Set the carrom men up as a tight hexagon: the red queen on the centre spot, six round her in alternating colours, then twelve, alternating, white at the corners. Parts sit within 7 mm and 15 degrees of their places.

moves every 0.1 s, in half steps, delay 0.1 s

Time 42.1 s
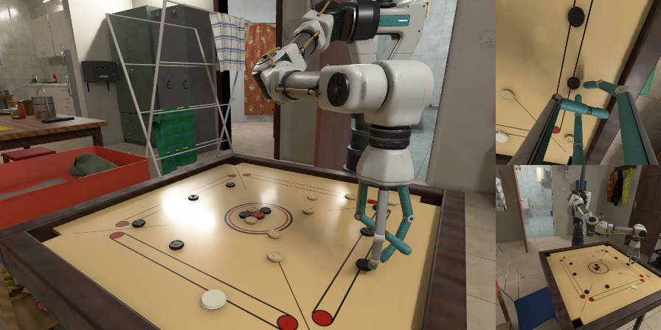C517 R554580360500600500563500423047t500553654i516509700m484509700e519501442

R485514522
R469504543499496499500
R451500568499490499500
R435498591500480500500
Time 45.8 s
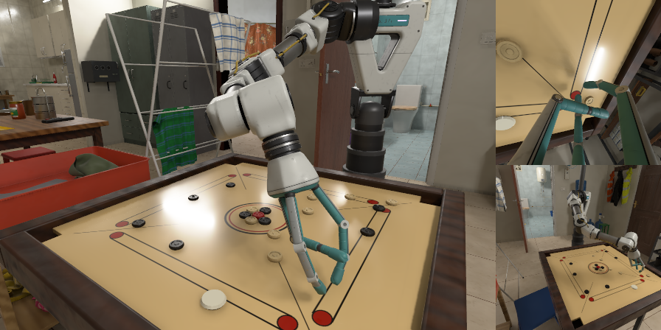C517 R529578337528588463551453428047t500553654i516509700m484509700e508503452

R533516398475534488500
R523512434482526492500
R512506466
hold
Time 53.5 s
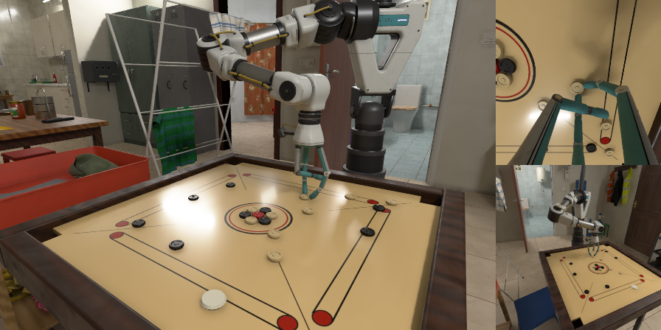C517 R536582441500600500588500547047t500553654i516509700m484509700e473478498

R367498484500452500500
R375496478499450501500
R383496472497450500500
R398496470497450500500
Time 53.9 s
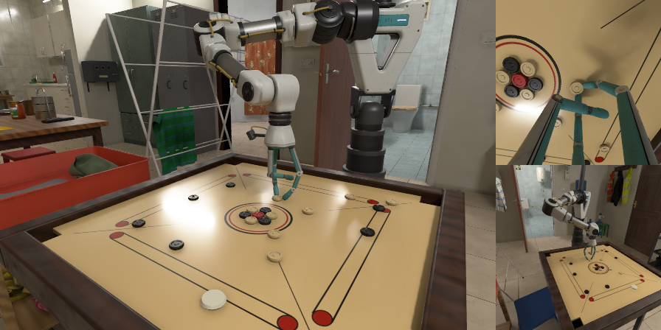C517 R516582438500600501573500568047t500553654i516509700m484509700e471468504

R409496467500450500500
R425496466500450500500
R436496467500450500500
R447498467499450501500
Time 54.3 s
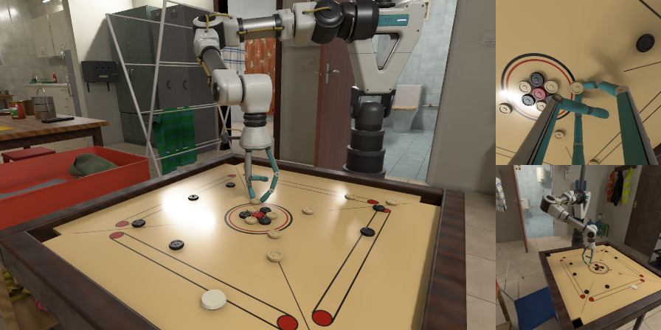C517 R500582432501600501550499587047t500553654i516509700m484509700e470467505

R456498467499448501500
R466498469499448501500
R471496469499450501500
R471496467499452501500
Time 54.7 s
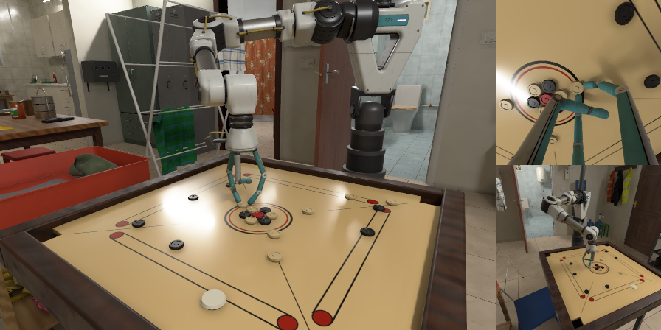C517 R494582428500600500527500596047t500553654i516509700m484509700e471468504

R474496461499452501500
R477498453500454500500
R482498446500458500500
R489496450500468500500
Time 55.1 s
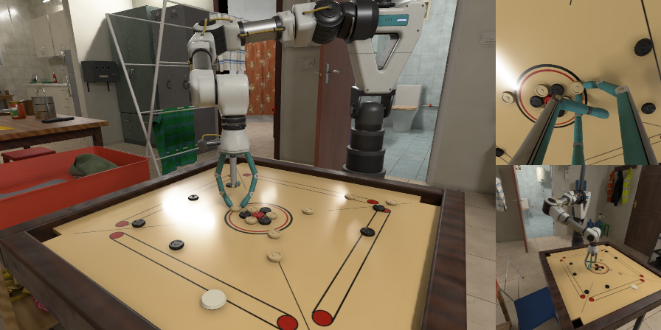C517 R490582420500600500499500600047t500553654i516509700m484509700e472473500

R496496460499476501500
hold
hold
hold
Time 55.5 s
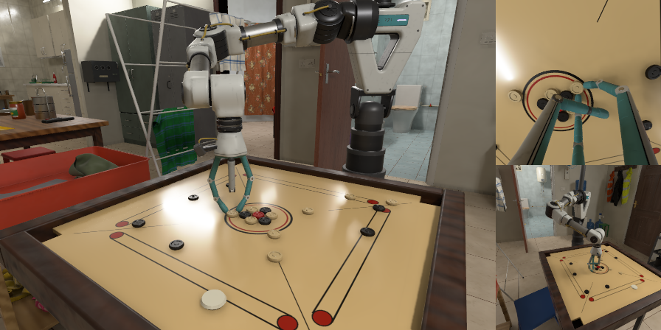C517 R489582415500600500489500599047t500553654i516509700m484509700e473476497

hold
R503496500500500500500
hold
hold
R498482510500494500500
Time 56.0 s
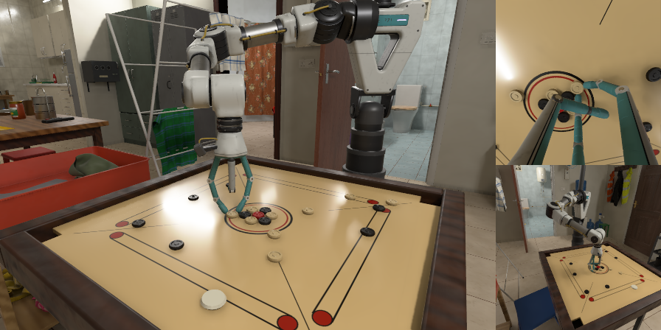C517 R489582415500600500489500599047t500553654i516509700m484509700e473476497

R492470521500488500500
R475464535500478500500
R457468548500466500500
R440478559500458500500
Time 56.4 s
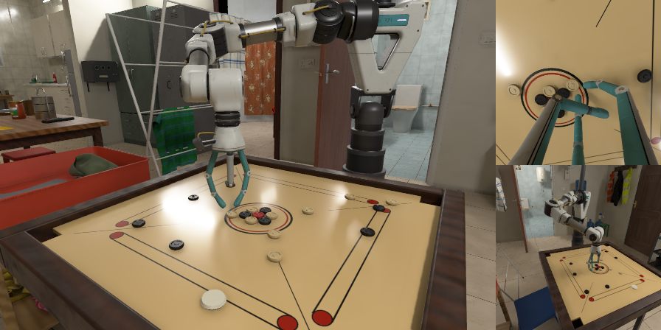C517 R485577420500600500476500597047t500553654i516509700m484509700e471471501

R426486570500454500500
R418492577500454500500
R414494578500454500500
R414498578500454500500
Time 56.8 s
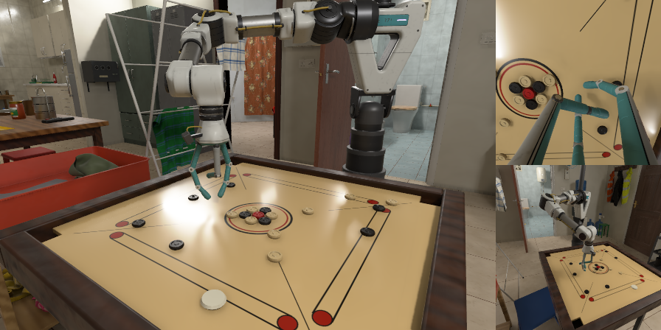C517 R474577430500600500456500590047t500553654i516509700m484509700e470460509

R414502578500454500500
R420508572500452500500
R430510563500454500500
R453508544499466501500
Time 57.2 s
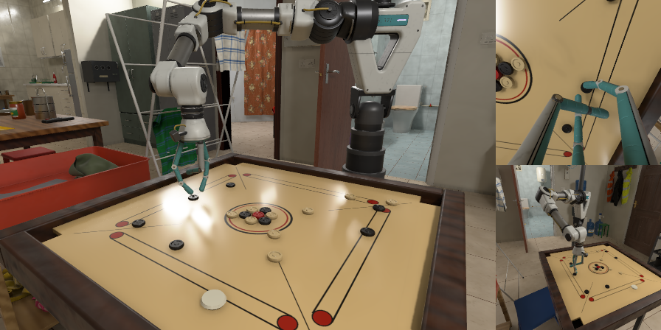C517 R461578441500600500435500576047t500553654i516509700m484509700e470452514

hold
hold
hold
hold
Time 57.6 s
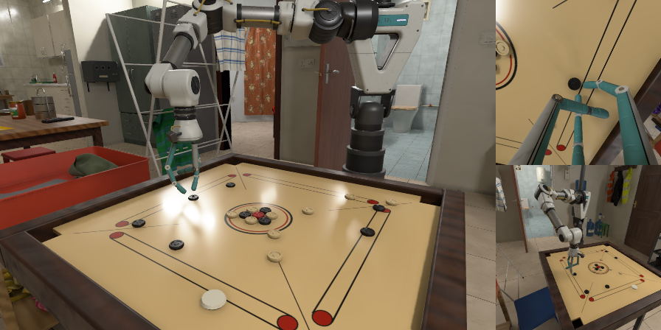C517 R457579444500600500429500570047t500553654i516509700m484509700e470450515

hold
R501510501
R501520501
R510522496503500500500
R523514487
R549504470500504500500
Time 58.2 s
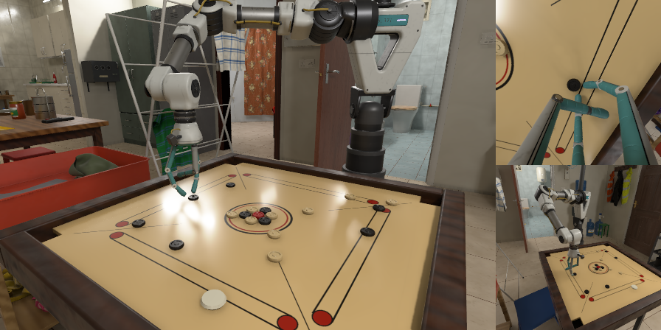C517 R458582444500600500429500570047t500553654i516509700m484509700e470453513

R574500456500506500500
R601496444500510500500
R619498437500510500500
R624496433500512500500
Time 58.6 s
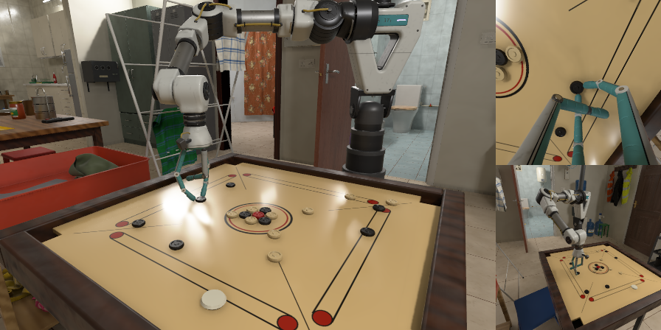C517 R469582437500600501431500573047t500553654i516509700m484509700e470459510

R620496434499510501500
R604496438499510501500
R585496448500508500500
R562496458500506500500e510542461
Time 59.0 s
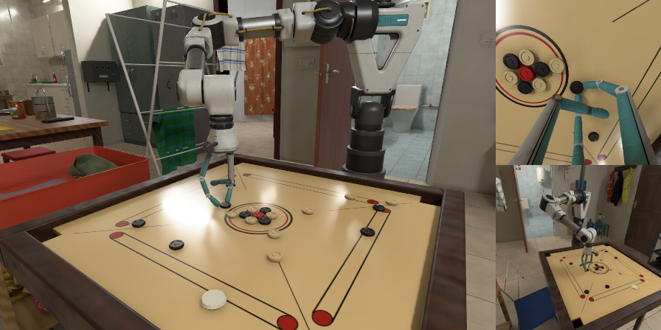C517 R487582427500600500435500576047t500553654i516509700m484509700e471469504

R541496470
R522496482
hold
hold
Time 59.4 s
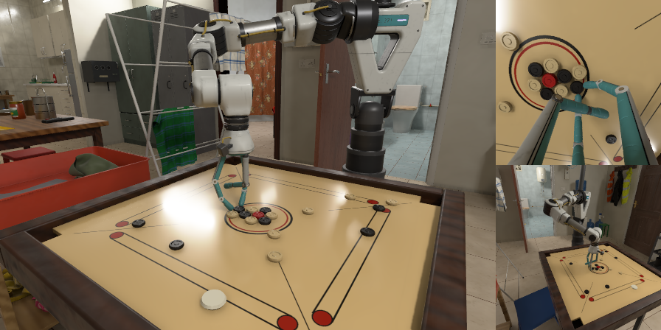C517 R493582422500600501437500578047t500553654i516509700m484509700e472472500

R503498500
hold
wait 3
R497482503501496501500
R490468501501490501500
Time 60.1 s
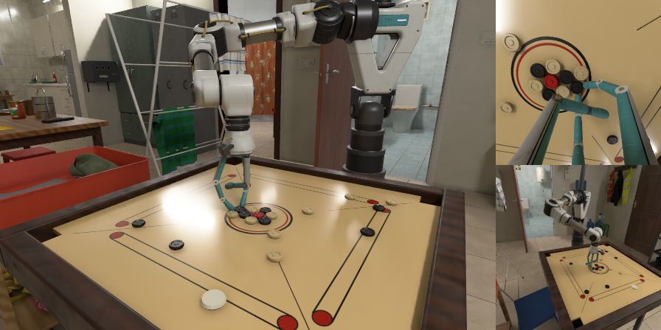C517 R493582422500600500437500578047t500553654i516509700m484509700e472472500

R477462481503478503500
R463466461504466504500
R448478433505458506500
R436488417505454509500
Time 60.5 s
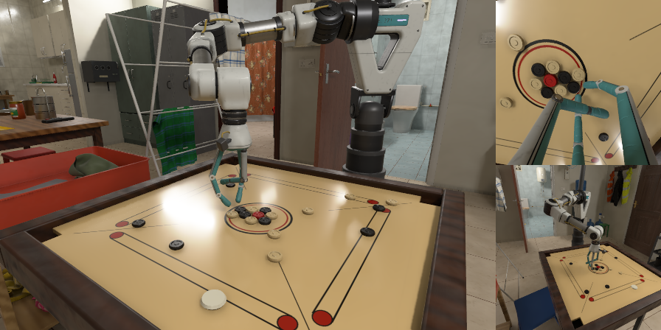C517 R489577418498600502428498569047t500553654i516509700m484509700e472473498

R431494409505454509500
R428496406505454509500
R429496404504454510500
R428498406503454509500
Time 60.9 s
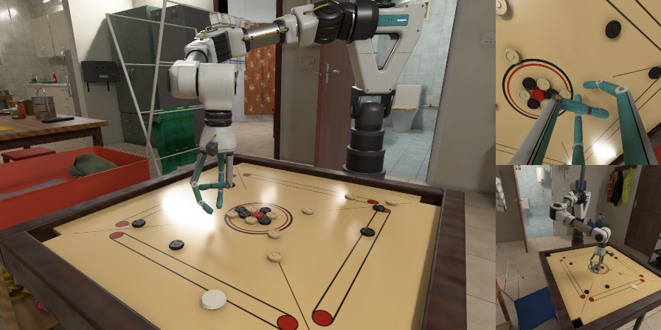C517 R476577402493600504412492547047t500553654i516509700m484509700e477481486

R428500406501454510500
R428504406501454510500
R433508414502452511500
R444510426501454510500
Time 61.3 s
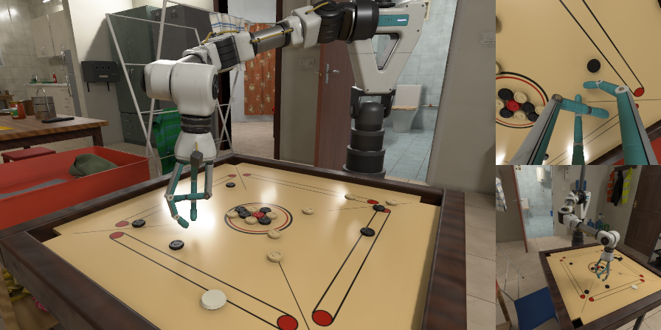C517 R466577389489599503404489527047t500553654i516509700m484509700e484485472

R462508451500466508500
hold
hold
hold
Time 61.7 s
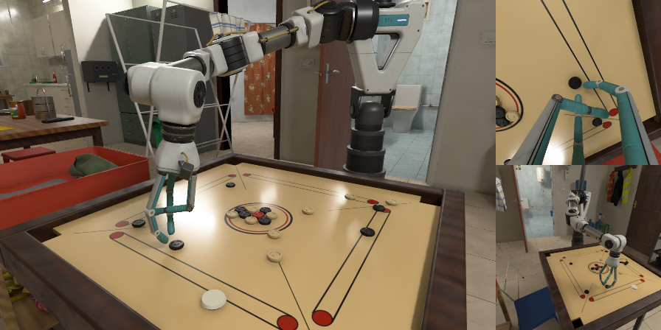C517 R459579381485599502402485510047t500553654i516509700m484509700e488486466

hold
hold
R501508501
R503518500
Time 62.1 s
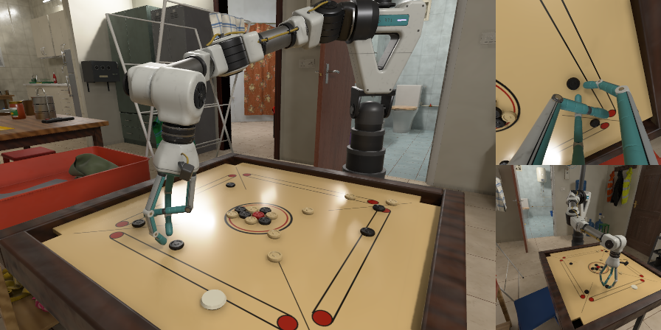C517 R459579380485599501402484509047t500553654i516509700m484509700e488486466

R514520500500496500500
R525512504499492499500
R542504513500480497500
R553498521500468494500
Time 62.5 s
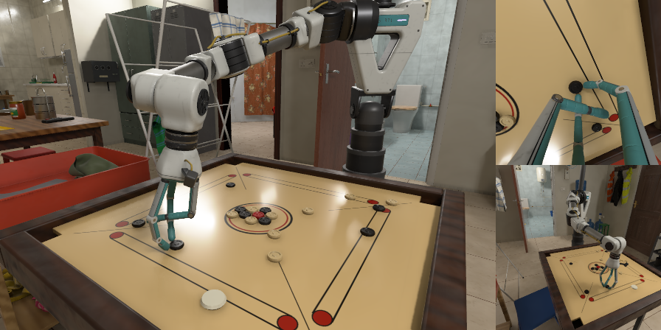C517 R462582381485599501401485505047t500553654i516509700m484509700e488487466

R557496532500458494500
R558496539500454492500
R562494549500454492500
R566494559502454490500
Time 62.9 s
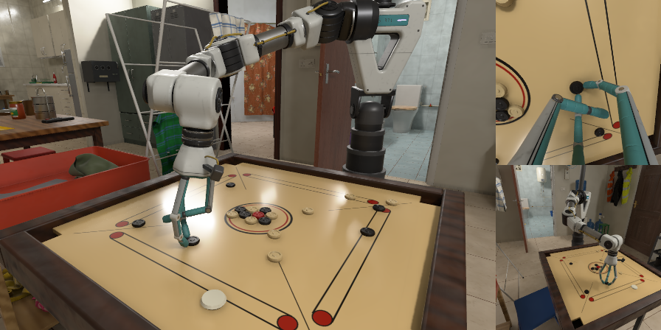C517 R471582385489599498402488483047t500553654i516509700m484509700e483486474

R566494564503454489500
R563496564505452490500
R560496564505450490500
R559496563505450490500
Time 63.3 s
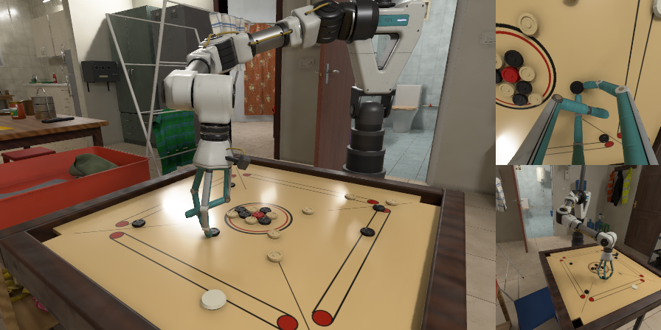C517 R481582395494600497409493458047t500553654i516509700m484509700e478484483

R557496561506452492500
R555496558506454492500
R545496545504462493500
R534496534503472494500
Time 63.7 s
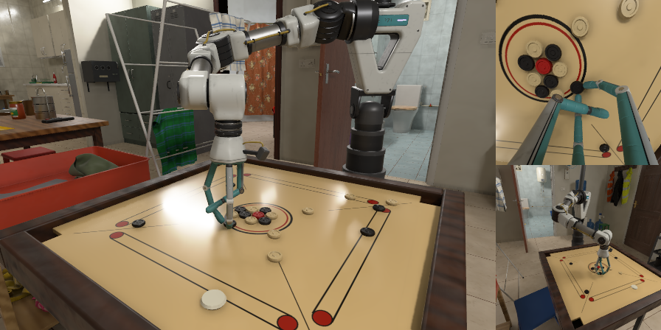C517 R489582404499600499423498437047t500553654i516509700m484509700e476481489

R519496520
hold
hold
hold
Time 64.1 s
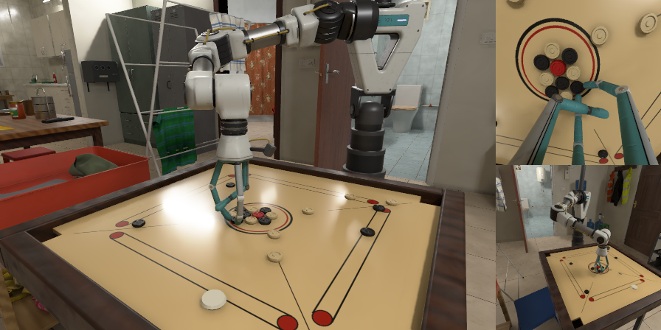C517 R492582406500600499427500432047t500553654i516509700m484509700e475480490

hold
hold
R494482497500504503500
R483470494498510504500
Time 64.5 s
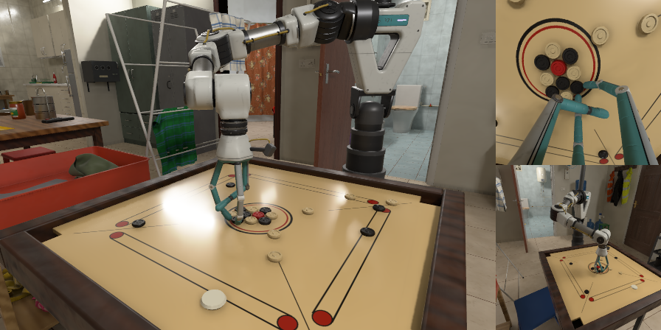C517 R492582406500600500427500432047t500553654i516509700m484509700e475480490

R458462493497516506500
R432466495494520505500
R404478500496522507500
R384488499494524508500
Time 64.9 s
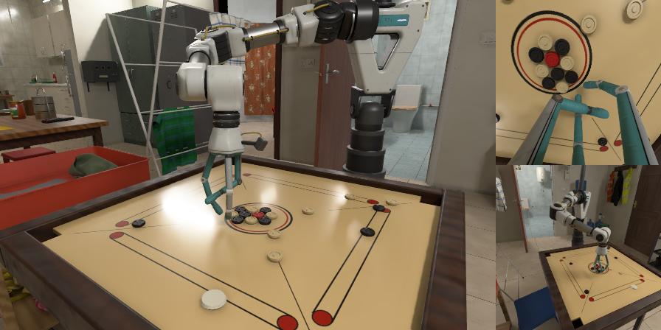C517 R480577405497600498420496440047t500553654i516509700m484509700e474477492

R373494499494524508500
R366496500494524508500
R363496500494524508500
R364498499495524510500
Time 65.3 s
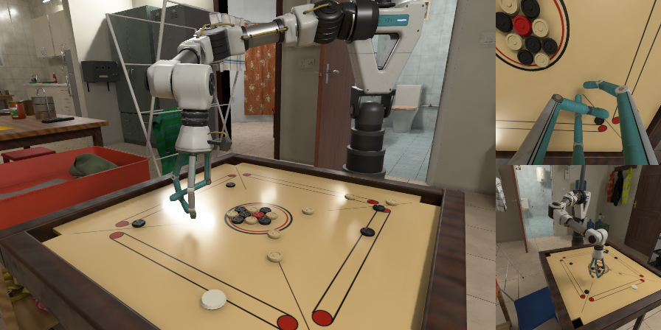C517 R462577404493600496414492450047t500553654i516509700m484509700e474476493

R364500499495524510500
R368504500495524510500
R377508500495524510500
R397512501495522510500
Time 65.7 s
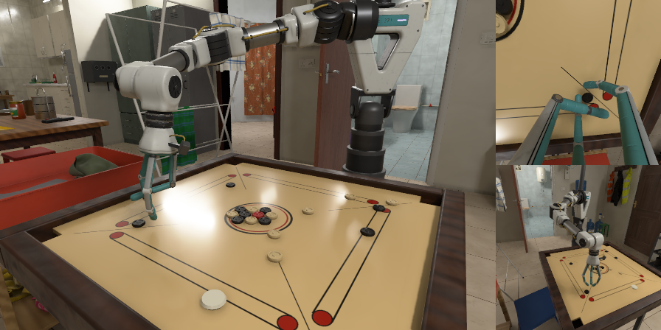C517 R440578404488599495408487462047t500553654i516509700m484509700e475478490

R431508502497516508500
R463504502
hold
hold
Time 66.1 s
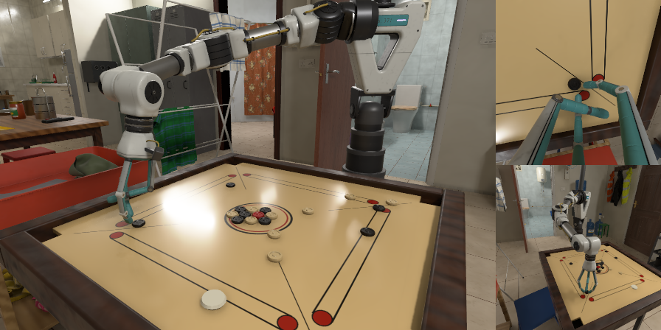C517 R431579404485599495407484468047t500553654i516509700m484509700e476480487

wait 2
R504508502
R506516503500502500500
R515518508500504500500
R525512515500510500500
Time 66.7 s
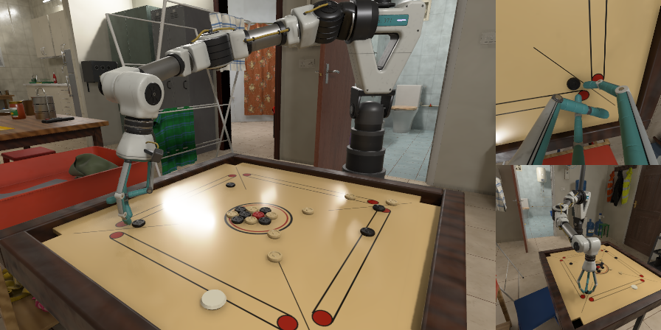C517 R431581404484599495406483469047t500553654i516509700m484509700e476481487

R547504533500520497500
R569498553502532496500
R591496571500538494500
R609496581502540493500
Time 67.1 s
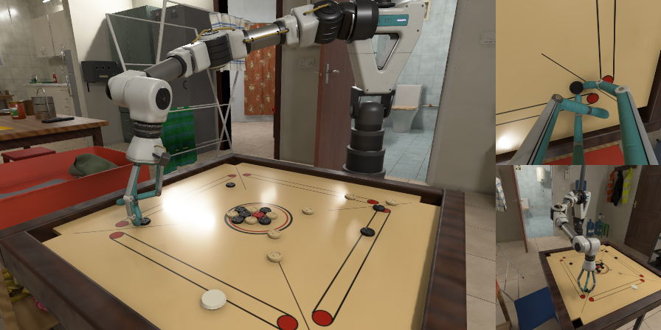C517 R438582409485599497403484479047t500553654i516509700m484509700e474478493

R623496585500538492500
R632496579500538492500
R638496574500540492500
R639496567500540492500
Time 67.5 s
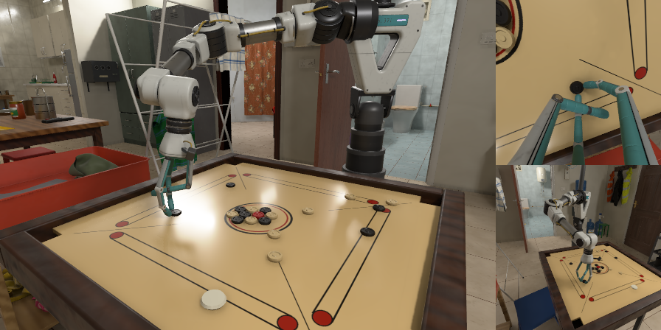C517 R457582421487599499401487500047t500553654i516509700m484509700e471469503

R642496558500544492500
R644496551500546492500
R642496540499548490500
R633496531499550493500
